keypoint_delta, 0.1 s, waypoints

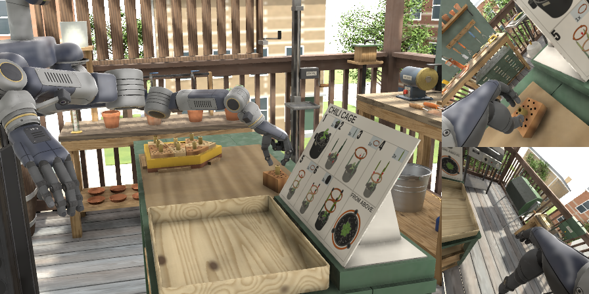R -299 310 793, 3 100 -3, 75 -5 -66, 96, tips 15 -12 123, 21 106 124, 4 106 125, -13 107 122, -28 104 102. L 167 458 1453, 5 100 0, -100 5 2, 24, tips 15 -27 124, 24 -66 125, 6 -66 125, -10 -40 66, -21 -39 59. Base. Camera 559, -1 27 96, 100 3 0

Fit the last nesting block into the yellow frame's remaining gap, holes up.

R500500500 L501520500509499500490500500t500496500i500504500m500505500r500500500l501500499 B500500500
